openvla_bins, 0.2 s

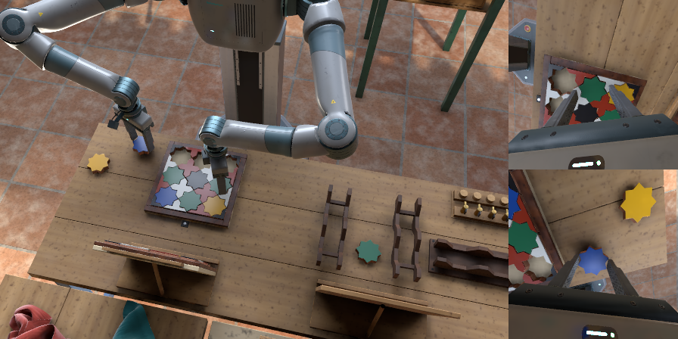R -381 -94 1696, 1 53 85, -80 -51 32, 69. L -108 33 1593, 1 53 85, 18 83 -52, 77. Base. Camera 1429, -1 -53 -85

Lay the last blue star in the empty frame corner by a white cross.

141 123 114 127 127 128 117 152 128 107 128 135 140 168 128 128 128
